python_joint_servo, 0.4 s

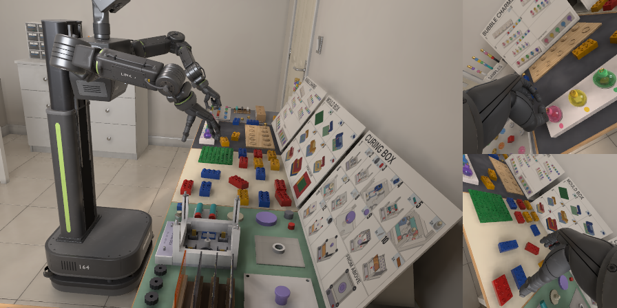R joints -35 108 23 79 132 -51 -44, 519 -484 167, 0 0 -100, 87 50 0, 81, tips 13 -10 103, 18 89 104, 3 90 105, -11 90 102, -24 88 86. L joints 109 52 -124 123 47 -60 89, 507 193 80, 3 0 -100, -100 -5 -3, 0, tips 14 -30 91, 16 -49 92, 5 -36 63, -8 -34 55, -18 -33 50. Torso joints 634. Base. Camera 624 -1489 515, 0 93 -36, 100 3 8
right.servo_j([-0.605, 1.881, 0.409, 1.387, 2.299, -0.889, -0.760])
right.gripper.move(0.081)
right.move_thumb(0.013, -0.010, 0.103)
right.move_index(0.018, 0.089, 0.104)
right.move_middle(0.003, 0.090, 0.105)
right.move_ring(-0.011, 0.090, 0.102)
right.move_little(-0.024, 0.088, 0.086)
left.servo_j([1.905, 0.916, -2.172, 2.148, 0.817, -1.050, 1.560])
left.gripper.move(0.000)
left.move_thumb(0.014, -0.030, 0.091)
left.move_index(0.016, -0.049, 0.092)
left.move_middle(0.005, -0.036, 0.063)
left.move_ring(-0.008, -0.034, 0.055)
left.move_little(-0.018, -0.033, 0.050)
torso.move(0.634)
base.move(0.000, 0.000, 0.000)

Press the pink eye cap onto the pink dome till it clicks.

left.servo_j([1.905, 0.941, -2.178, 2.147, 0.812, -1.036, 1.536])
